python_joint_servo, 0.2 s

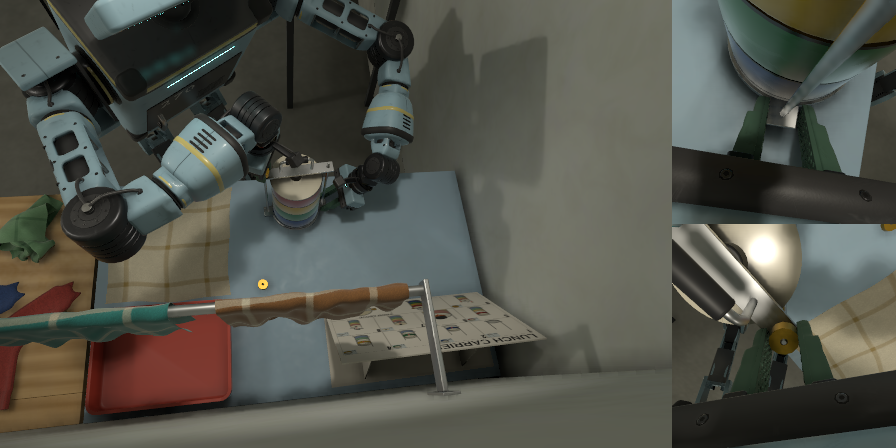R joints 129 19 -89 115 -78 89 -114, 378 -22 238, 0 1 -100, 50 -87 -1, 25. L joints 100 37 -98 85 120 -64 -89, 462 108 20, -36 -54 -77, -84 55 0, 28. Torso joints 404. Base. Camera 762 -284 1106, -20 32 -93, 69 72 10
right.servo_j([2.244, 0.333, -1.553, 2.011, -1.363, 1.556, -1.986])
right.gripper.move(0.025)
left.servo_j([1.743, 0.640, -1.719, 1.485, 2.100, -1.111, -1.555])
left.gripper.move(0.028)
torso.move(0.404)
base.move(0.000, 0.000, 0.000)

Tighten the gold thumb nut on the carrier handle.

right.servo_j([2.265, 0.335, -1.579, 2.008, -1.347, 1.530, -1.533])
right.gripper.move(0.012)
left.servo_j([1.741, 0.638, -1.720, 1.481, 2.101, -1.112, -1.558])
left.gripper.move(0.001)
